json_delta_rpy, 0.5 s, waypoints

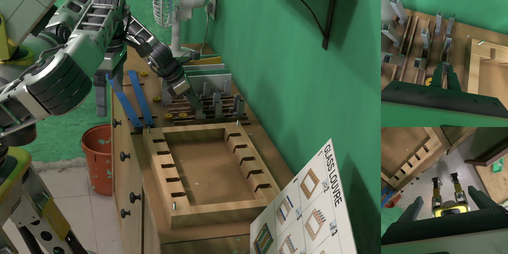R 278 -24 326, 0 0 -100, 0 -100 0, 110. L 399 476 73, 54 22 -81, 38 -93 0, 13. Base. Camera 638 -1161 941, -13 86 -50, 98 18 5

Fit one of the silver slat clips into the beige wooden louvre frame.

{"right": {"position": {"x": -0.1, "y": -0.2, "z": 0.1}}, "left": {"position": {"x": 34.5, "y": -52.8, "z": 48.0}, "rotation": {"roll": 3.1, "pitch": 1.2, "yaw": 0.0}, "grip": 0.00}, "base": {"forward": -0.2, "left": 0.0, "turn_left": 0.0}}
